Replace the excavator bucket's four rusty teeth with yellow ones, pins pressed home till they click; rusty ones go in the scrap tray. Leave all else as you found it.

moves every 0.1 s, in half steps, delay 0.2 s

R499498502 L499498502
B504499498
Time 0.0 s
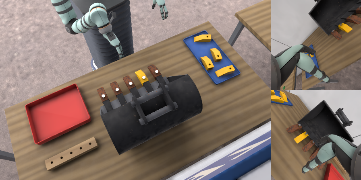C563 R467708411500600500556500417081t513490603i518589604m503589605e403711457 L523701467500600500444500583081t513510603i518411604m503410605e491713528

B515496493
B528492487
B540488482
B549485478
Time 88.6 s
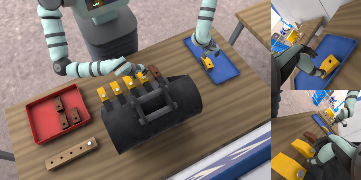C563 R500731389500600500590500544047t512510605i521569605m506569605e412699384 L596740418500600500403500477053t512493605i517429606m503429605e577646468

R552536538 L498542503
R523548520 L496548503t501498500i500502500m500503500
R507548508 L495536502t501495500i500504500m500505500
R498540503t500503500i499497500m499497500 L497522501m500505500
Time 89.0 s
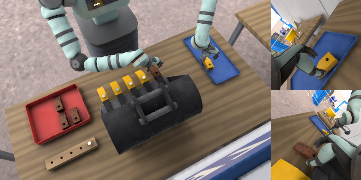C563 R516738400500600500590500544052t513507605i521571605m506572605e424701390 L596749419499600500403500477052t512493605i517429606m503429605e576653465

R496522500t500505500i499495500m499495500 L497508501t500496500i500504500m500505500
R497508501t500505500i500495500 L496500503t500496500i500505500m500505500
Rt500504500i500495500m500495500 Lt500496500i500505500m500505500
Rt500504500i500495500m500495500 Lt500496500i500506500m500505500
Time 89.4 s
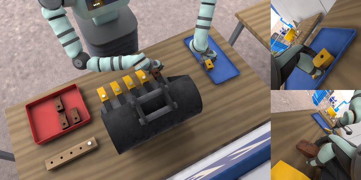C563 R516745400500600500590500544046t513510605i520568605m505568605e424703393 L596754418500600500403500477042t513488605i517433606m504435606e575656465

R497498501t500504500i500495500m500495500 Lt500496500i500506500m500501500
Rt500504500i500495500m500495500 Li500502499m500502499
Rt500501500i500499500m500495500 L497496501t500489498i500506498m500504498
Rt500507499i500497499m500498499 Lt501482496i500511497m500507498
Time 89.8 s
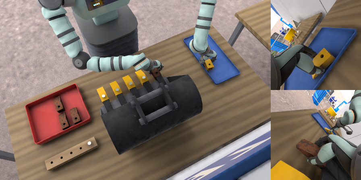C563 R516746400500600500590500544036t513514605i520563605m505563605e424703393 L596754419500600500403500477036t513486605i517438606m504438606e575656465

Rt501515497i499493498m500495498 Lt501479495i500513497m500507498
Rt502521495i499490498m500491497 L497490501t502479495i500514497m500509498
R494496506i499490498 L497478501
R492496514t501520495i499488498m500490497 L496462500
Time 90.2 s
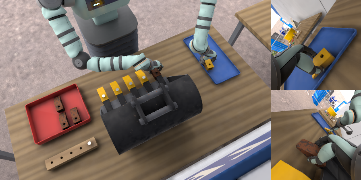C563 R516746400500600500590500544033t513516604i520562605m505562605e424703393 L596754419500600500403500477033t513484605i518439605m503438605e576656465

R484496528 L487442502
R476496542500500500500 L470428504
R472492553 L439432507500496500500
R469484558t504521495 L409448511500492500500
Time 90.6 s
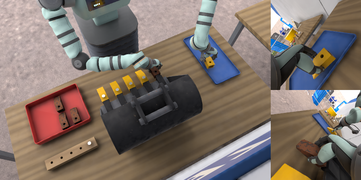C563 R514746405500600500590500544033t511516604i520561605m505561605e421705394 L594744419500600500403500478033t513484605i518439605m503439605e577648467

R473466549e484510507 L387462512500490500500
R473448531 L375470510502490501500
R459440507 L369472509502490501500
R441446483 L369472509502490501500
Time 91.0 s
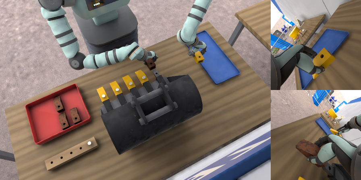C563 R508740415500600500590500544033t513516605i520561606m506561605e416708395 L571735421500600499404500471033t513484605i518439605m503439605e575643462

R414466461 L370472507502490501500
R394484447e399492475 L369476504502490501500
R384492441e387488485 L368484494502490501500
R382494440e385480488 L371494485500492500500e435542420
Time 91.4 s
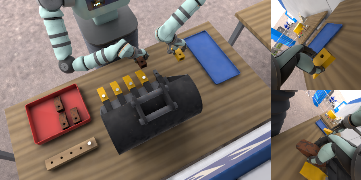C563 R491733408501600500590499544033t514516605i520561606m506561605e400706389 L543731422500600500407500464033t513484605i518439605m503439605e568644448

R385494440 L378502477500492500500
R386496438 L389512472502490501500
R386494438 L420524475
R387494441e400456519 L450534483499496502500
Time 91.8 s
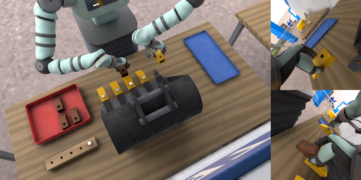C563 R465733394501600500590499544033t514516605i520561606m506561605e373700388 L516732417501600501409501458033t514485605i518439605m503439605e552653431

R387494441 L478538490
R386496442 L498536495
R386498445 L504524497
R385500447e436456535 L503510499
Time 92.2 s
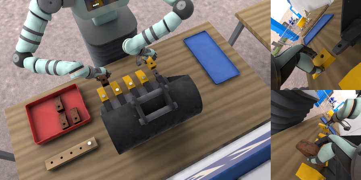C563 R440733381501600500590499544033t514516605i520561606m506561605e352689393 L510741413501600501410501456033t514485605i518439605m503439605e545661427

R381508454e443462539
R379516462
R383520466
R393520470 L503494504
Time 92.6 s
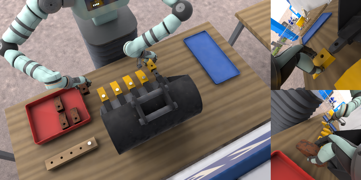C563 R414736370501600500590499544033t514516605i520561606m506561605e338680402 L510744413500600501410500456033t514485605i518439605m503439605e545662427

R422516475t500521494
R453510482 Lt500478494i499513497
R477502492
hold
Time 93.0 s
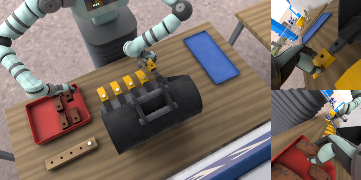C563 R396741364501600500590499544033t513516604i520561606m506561605e334677407 L510744413500600500410500456033t513485605i518439605m503439605e545662427

L501494503
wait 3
Rt503521495 L503494504
R503494504 L504496505
R504494505
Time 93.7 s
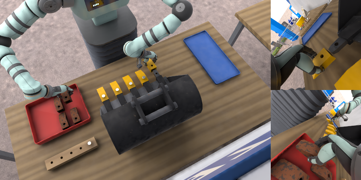C563 R395742364500600500590500544033t512516604i520561606m506561605e334677407 L510744413500600501410500456033t513484605i517439605m503439606e545662427

hold
R501492503
hold
R501502503
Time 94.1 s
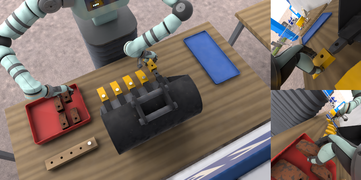C563 R395742364500600500590500544033t513516604i520561606m506561605e334677407 L511744413500600501410500456033t513484605i517439605m503439606e545662428

R501526503 L499492502499502502500
R501544503 L501492498499504502500
R501548503 L506492490
R503540504 L510492483
